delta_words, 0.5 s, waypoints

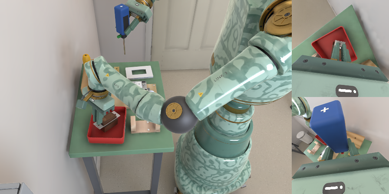R -79 525 842, -60 51 -62, -70 3 71, 42. L -157 690 516, -12 98 -14, -75 0 66, 8. Base. Camera 769, 2 74 67, 100 -2 0

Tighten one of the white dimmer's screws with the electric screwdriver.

R up 2 away 1 tipaway 0 close 11 L right 10 up 32 away 19 cw 4 tipright 1 close 1 B500500500
